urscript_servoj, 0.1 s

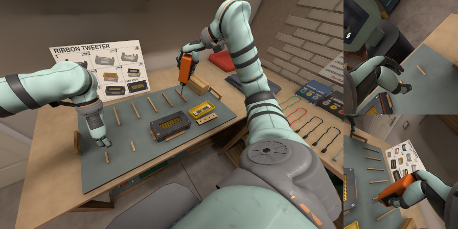R joints 45 66 8 107 125 -120 41, 479 -338 277, 3 2 -100, 82 57 4, 36, tips 17 13 105, 18 61 105, 3 61 105. L joints 99 38 -80 95 153 -109 -69, 412 37 138, 25 0 -97, 97 0 25, 37, tips 13 -15 104, 18 -64 105, 3 -65 106. Torso joints 235. Base. Camera 134 -44 515, 52 -37 -77, -51 -86 7
servoj([0.7836, 1.1523, 0.1361, 1.8677, 2.1748, -2.0966, 0.7079]) # right
rq_move(142) # right
set_thumb([0.017, 0.013, 0.105]) # right
set_index([0.018, 0.061, 0.105]) # right
set_middle([0.003, 0.061, 0.105]) # right
servoj([1.7234, 0.6648, -1.3885, 1.6591, 2.6725, -1.8985, -1.2110]) # left
rq_move(137) # left
set_thumb([0.013, -0.015, 0.104]) # left
set_index([0.018, -0.064, 0.105]) # left
set_middle([0.003, -0.065, 0.106]) # left
set_torso([0.235])
set_base([0.000, 0.000, 0.0000])

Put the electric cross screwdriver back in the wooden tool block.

servoj([0.7737, 1.1703, 0.1725, 1.7489, 2.1095, -2.1182, 0.6831]) # right
rq_move(191) # right
set_thumb([0.018, 0.042, 0.097]) # right
set_index([0.017, 0.043, 0.100]) # right
set_middle([0.003, 0.051, 0.102]) # right
servoj([1.7218, 0.6651, -1.3889, 1.6591, 2.6716, -1.8984, -1.2118]) # left
set_thumb([0.013, -0.014, 0.105]) # left
set_base([0.000, 0.000, -0.0003])
